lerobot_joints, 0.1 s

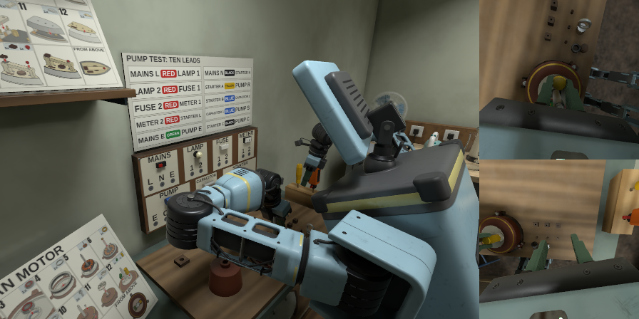R joints 150 61 -105 129 -81 82 51, 428 -248 217, 24 6 -97, 26 -96 0, 46. L joints 124 26 -94 117 -86 62 1, 401 -22 131, -1 -40 -91, -100 0 1, 24. Torso joints 398. Base. Camera -31 664 651, 63 -70 -33, -74 -67 1
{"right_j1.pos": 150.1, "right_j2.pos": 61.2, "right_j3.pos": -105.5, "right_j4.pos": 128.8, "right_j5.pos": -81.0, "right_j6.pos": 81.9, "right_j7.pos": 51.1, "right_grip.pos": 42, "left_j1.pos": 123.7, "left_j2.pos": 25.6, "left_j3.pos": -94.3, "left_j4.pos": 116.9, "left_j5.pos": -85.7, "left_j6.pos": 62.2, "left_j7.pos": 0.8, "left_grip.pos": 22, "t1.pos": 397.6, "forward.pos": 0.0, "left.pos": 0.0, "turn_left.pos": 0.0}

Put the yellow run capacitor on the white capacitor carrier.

{"right_j1.pos": 150.1, "right_j2.pos": 61.1, "right_j3.pos": -105.5, "right_j4.pos": 128.8, "right_j5.pos": -80.9, "right_j6.pos": 81.9, "right_j7.pos": 51.1, "right_grip.pos": 42, "left_j1.pos": 123.5, "left_j2.pos": 25.7, "left_j3.pos": -94.5, "left_j4.pos": 116.9, "left_j5.pos": -86.1, "left_j6.pos": 62.0, "left_j7.pos": 0.9, "left_grip.pos": 0, "t1.pos": 397.6, "forward.pos": 0.0, "left.pos": 0.0, "turn_left.pos": 0.0}
